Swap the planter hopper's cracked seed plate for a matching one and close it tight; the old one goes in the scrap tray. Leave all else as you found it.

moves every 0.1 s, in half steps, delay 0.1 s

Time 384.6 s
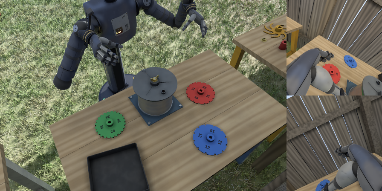C552 R463640421591538484493475403096t515488623i521606624m504606625r487607622l472604602e379694430 L561676504462548421409494540096t515512623i521394624m504394625r487393622l472396602e547720596

hold
Lm500502500
Li498500500m500519499r500511501l500502501
Li496500500m500544485r500542494l502524507
Li495500500m502554462r502563467l506554496
Lm502540457r503550448l507560468
Li498500500m502516470l505537455
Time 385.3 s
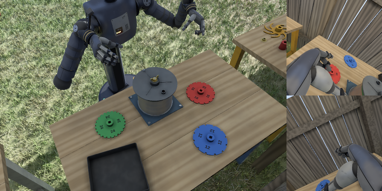C552 R463640421591538484493475403096t515488623i521606624m504606625r487607622l472604602e379694430 L561676504462548421409494540076t515512623i517395624m505448598r489451601l476439605e547720596

Ll501510466
Lm500501494l500500486
Lm500500496r500499495l500499494
Rm500498500 Lm500500497
Ri498500500m500481499r500489501l500498501 Lr500500498
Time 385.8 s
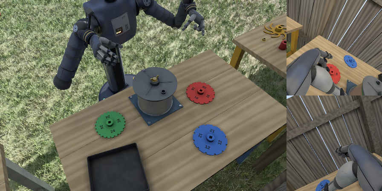C552 R463640421591538484493475403096t515488623i521606624m504606625r487607622l472604602e379694430 L561676504462548421409494540072t515512623i515394624m506456575r490460568l478461561e547720596

Ri496500500m500456485r500458494l502476507 Lr500500499
Ri495500500m502445462r502437467l506446496
Rm502460457r503451448l507440468
Ri498500500m502484470l505463455
Rl501490466
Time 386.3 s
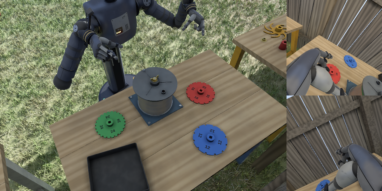C552 R463640421591538484493475403072t515488623i516604624m506545585r490540580l478541586e379694430 L561676504462548421409494540072t515512623i515394624m506456575r490460566l479461560e547720596

Rm500499494l500500486
Rt500501500i500499500m500500495r500500495l500501494 Lt500499500i500501500
R505504503498496503500t500509501i500491501 L505512508506502494500t500491502i500508502
R514510511494490506500t500514501i500488501 L512534522513506487500t500488501i500512501
R523516519492484509500t500515501i500485501 L517546529518510483500t500485501i500514501
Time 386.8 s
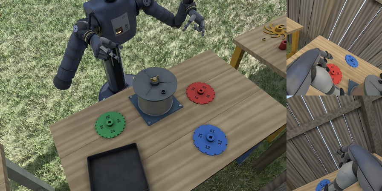C552 R464641421591539486496474404063t515494624i515599625m506544574r490540567l479539560e379694430 L561678505462551423409495541064t515507624i515400625m506456575r490460566l479461560e547719597

R532520524489480514500t500513500i500486500 L519548530520510482500t500495501i500505501m500500499l500500499
R537524528487476518500t500513500i500487500 L512534522516508486500t500484500i500517500m500500497r500500498l500500498
R540526530487474518500t500513500i500488500 L504514509t500498500i500503500m500501500r500499500l501500500
R542528531485474517500t500512500i500488500 Lt500487499i500513499m500500499r500499498l501500499
R544528532484472518500t500510500i500490500 L500500500t500505499i500494499m500500501r500500501l500500501
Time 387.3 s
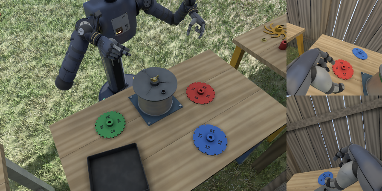C552 R473648429586551499521464409030t515515624i515577625m506544574r490540566l479539560e380696430 L565688511464564432412500547039t515491625i515417626m506457573r490460565l479461559e544719605

R544526532484472518500t500508500i500495500
R544526532486472519500t500502500i500497500 Lm500500501
R542528531486474519500t500499500i499500500
R541528532485474517500t500505499i500493499m500500499r500500499l500500499
R543528534485472517500t500501500i499500500m500500501r500501500
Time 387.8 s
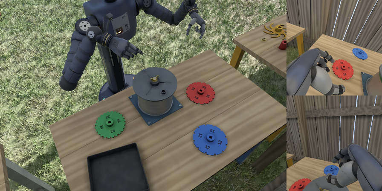C552 R485656439574567511550458424020t515522624i515570625m506544574r490540566l479539560e387695428 L565688511464564432412500547046t515495624i515412625m506456574r490460566l478461560e544719605

R544526532486472519500t500507499i500494499m500500499r500500499
R544526532486474519500t500499500i500502500m500500501r500500501
R544528535485474517500l500500501
R544528535485472517500
R544528532486472519500
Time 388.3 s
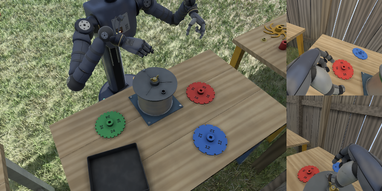C552 R497665448557580518575459447016t515525624i515568625m506544574r490540567l478539560e398694426 L565688511464564432412500547046t515495624i515412625m506456574r490460566l478461560e544719605

R543528534486474519500r500500499
R543528534485474517500
R544528535485472517500 L500500500
R544528535484474518500
R544528535484474518500
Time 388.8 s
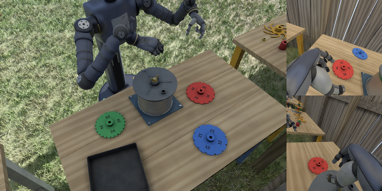C552 R508673458537591518592468475017t515525624i515569625m506544574r490540566l478539560e413691426 L565688511464564432412500547046t515495624i515412625m506456574r490460566l478461560e544719605

R544528535487472518500
R544528535487474518500
R544528535484474518500
R543528536484472518500
R543528536485474517500
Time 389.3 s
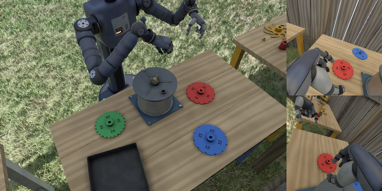C552 R520681467515598510599484504017t515525624i515569625m506544574r490540566l478539560e430686429 L565688511464564432412500547046t515495624i515412625m506456574r490460566l478461560e544719605

R539526531486478515500
R529520525490482513500
R522516518492486509500
R518512513493488507500
R513508510497492505500
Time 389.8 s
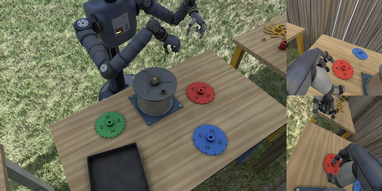C552 R528688474501600501597498524017t515525624i515569625m506544574r490540566l478539560e443681434 L565688511464564432412500547046t515495624i515412625m506456574r490460566l478461560e544719605

hold
hold
hold
hold
hold
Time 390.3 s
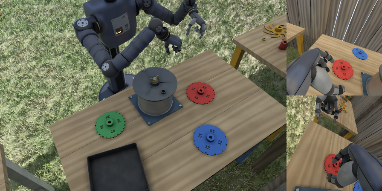C552 R529688475500600500597500526017t515525624i515569625m506544574r490540566l478539560e446681436 L565688511464564432412500547046t515495624i515412625m506456574r490460566l478461560e544719605

B501500495
B504500482
L499500497 B509500465
R499502494 B513499450
R497502493 L500500493 B515499440
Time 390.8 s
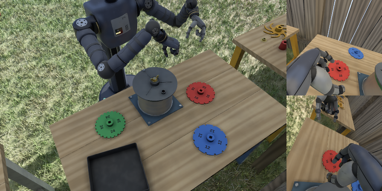C552 R525688467500600500598500519017t515525624i515569625m506544574r490540566l478539560e441681434 L563688500459564435415500553046t515495624i515412625m506456574r490460566l478461560e548719597

L499500494 B515499436
R497498501 B515499437
B514499443
B512499453
R502500501 B508500467
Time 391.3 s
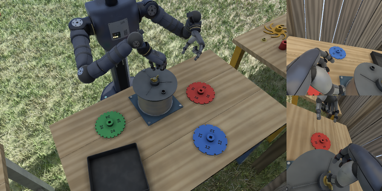C552 R506688440500600500600500495017t515525624i515569625m506544574r490540566l478539560e416681428 L551688463445564447430500571046t515495624i515412625m506456574r490460566l478461560e560719562

L500498504 B504500484
R503498507 L502498508
hold
hold
hold
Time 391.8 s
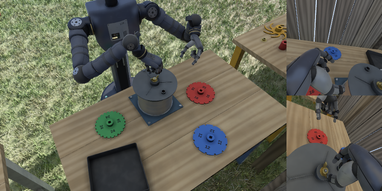C552 R502688437500600500600500491017t515525624i515569625m506544574r490540566l478539560e410681428 L548688458443564449433500574046t515495624i515412625m506456574r490460566l478461560e561719553

hold
hold
hold
R500520500
R500540500500498500500
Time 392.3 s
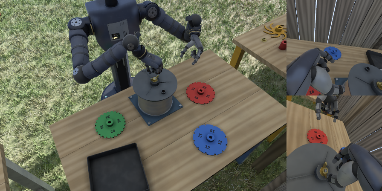C552 R502689436500600500600500491017t515525624i515569625m506544574r490540566l478539560e410681428 L548688457443564449433500574046t515495624i515412625m506456574r490460566l478461560e561719553

R500544500
R499534502500496500500
R499520502500478500500
R500506500500458500500
R501500498500450500500
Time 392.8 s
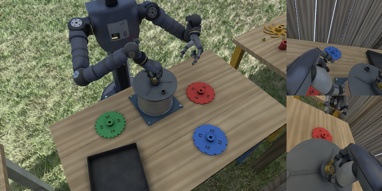C552 R502698436500600500600500504017t515525624i515569625m506544574r490540566l478539560e408687429 L548688457443564449433500574046t515495624i515412625m506456574r490460566l478461560e561719553

R500500500500448500500
R499500502500448500500t500503500i500498500l501500499
R499500502500448500500t500507499i501494499m500500497r500501498l501500498
R500498500500448500500t500506499r500500497l501500497
R500498500500452500500t499503500i500496500m500500497r500500497
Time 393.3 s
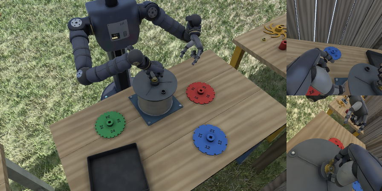C552 R502698436500600500586500551012t516528624i516567625m506544573r490540565l479539559e413686430 L548688457443564449433500574046t515495624i515412625m506456574r490460566l478461560e561719553

R500500500500470500500t499500500i500498500m500500497r500500497l500500497
Rm500500497
Rr499501498l500501499
R498500499500500500500t499500500i500500499
Rt499499500r500501501
R500500500t499498500i500501500m500500501r500500501l500500501
R508500498t499495501i500503501m500500502r500500502
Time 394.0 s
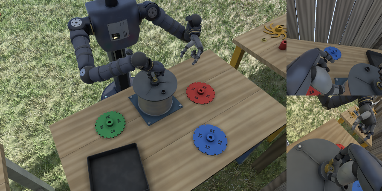C552 R502697436500600500575500566012t516528624i515567624m506544569r490541561l479540555e417684431 L548688457443564449433500574046t515495624i515412625m506456574r490460566l478461560e561719553

R518502494t499491501i499508501m500500502r500500502l500499502
R525504494t498488500i499511500m500500502r500500502l501499503
R531504500t498490500i500509500m500500502r500500502
R531504507t497493499m500500504r500500502l500500502
R529502513m500500503l500500501
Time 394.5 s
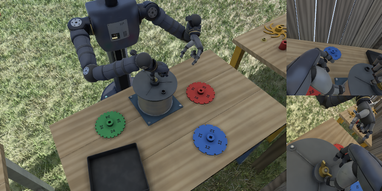C552 R508698436500600500575500566033t517513625i515578625m506544572r490541564l479539559e422683432 L548688457443564449433500574046t515495624i515412625m506456574r490460566l478461560e561719553

R527502521500502500500r500499501
R524502526500506500500t498503500
R513500529500508500500t499505500
R500500531501508498500t500507500
R488500528501506498500t502508500
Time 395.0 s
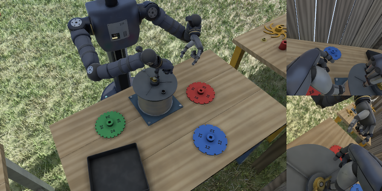C552 R513699443500600500579500562037t510510624i515579625m506544574r490540566l479539560e426684434 L548688457443564449433500574046t515495624i515412625m506456574r490460566l478461560e561719553

R479498522500508500500t505507501
R473498514500508500500t506505501
R469500504500508500500t507503501
R468500492500508500500t508501501e467502489
R471500482500508500500t508498500
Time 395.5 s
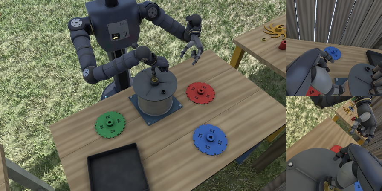C552 R508698445500600500582500557027t513520624i515579625m506544574r490540566l479539560e421686432 L548688457443564449433500574046t515495624i515412625m506456574r490460566l478461560e561719553

R480502471502508501500t505496500
R491502466502508501500t502494500
R504500467500508500500t499493500
R514500469500508500500t497494500
R524500477500508500500t495495500
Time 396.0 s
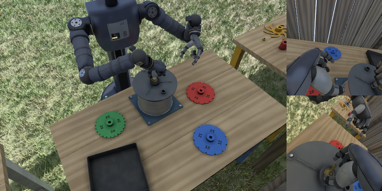C552 R506698438500600500586500551031t521516624i515579625m506544574r490540566l479539560e416686431 L548688457443564449433500574046t515495624i515412625m506456574r490460566l478461560e561719553

R530500486498508499500t494496500
R533500497498506499500t493499500
R530500509500506500500t493502500
R523498519500506500500t495505500
R518498525500508500500t497507500
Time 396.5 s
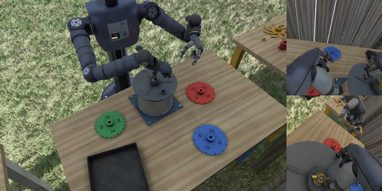C552 R513698437500600500590500544039t514508624i515579625m506544574r490540566l479539560e422683432 L548688457443564449433500574046t515495624i515412625m506456574r490460566l478461560e561719553

R507498530500508500500t499508500
R495500530500506500500t502508500
R483500527500506500500t505507500
R476500520500508500500t506505500
R470500510500508500500t507504500
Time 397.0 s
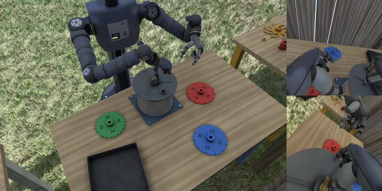C552 R513698443500600500592500538030t509516624i515579625m506544574r490540566l479539560e421685432 L548688457443564449433500574046t515495624i515412625m506456574r490460566l478461560e561719553

R468500499500508500500t508501500
R470500488500508500500t508497501
R473500479502508501500t506494501
R483502471502508501500t503493501
R493502465500508500500t500493501
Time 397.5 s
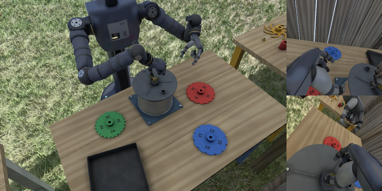C552 R506698441500600500595500531027t520520624i515579625m506544574r490540566l479539560e415686430 L548688458443564449433500574046t515495624i515412625m506456574r490460566l478461560e561719553

R507500466500508500500t498493500
R518500471500508500500t496494500
R526500481500506500500t494496500
R531500491498506499500t493499500
R531498503498506499500t493502500
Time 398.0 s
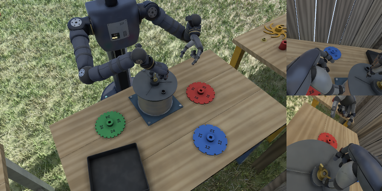C552 R511698433500600500597500523038t518508625i515579625m506544574r490540566l479539560e417684431 L548688457443564449433500574046t515495624i515412625m506456574r490460566l478461560e561719553

R529498513500506500500t494505499
R521500520500508500500t496507499
R513500529500508500500t499508499
R500500531500508500500t502508500e492500497
R490498531501508498500t505507500
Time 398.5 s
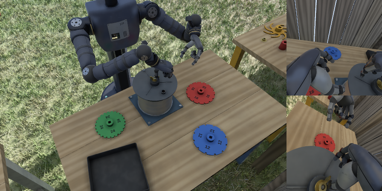C552 R515698438499600500599501517034t509512623i515579625m506544574r490540566l479539560e421684432 L548688457443564449433500574046t515495624i515412625m506456574r490460566l478461560e561719553

R480498525501508498500t506504501
R472500518500506500500t507503501
R469500504500506500500t508500501
R468502494502508501500t508496501
R470502484502508501500t507494501
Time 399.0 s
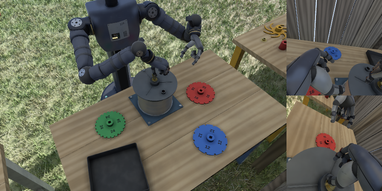C552 R509697441500600500600500510025t516521624i515579625m506544574r490540566l479539560e414685430 L548688457443564449433500574046t515495624i515412625m506456574r490460566l478461560e561719553

R476502474500508500500t504493501
R489500468500508500500t500493500
R502500466500508500500t497494500
R512500470500508500500t495495500
R520500475500508500500t494497500
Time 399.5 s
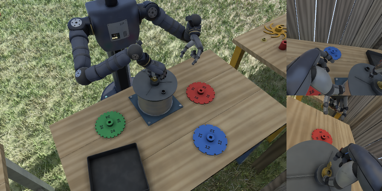C552 R507698434500600500600500503033t521513625i515579625m506544574r490540566l479539560e411685429 L548688457443564449433500574046t515495624i515412625m506456574r490460566l478461560e561719553

R528500485500506500500t493499500
R531500496500506500500t493502499
R531498507498506499500t495505499
R525498513498506499500t497508499
R515498514500504500500t499509500
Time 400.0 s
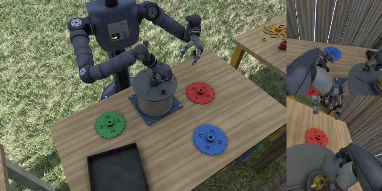C552 R514698432500600500600500496039t512508624i515579625m506544574r490540566l479539560e417683430 L548688457443564449433500574046t515495624i515412625m506456574r490460566l478461560e561719553

Rt502509500
R501500503
Rt504505500
Rt505504500
Rt505503501
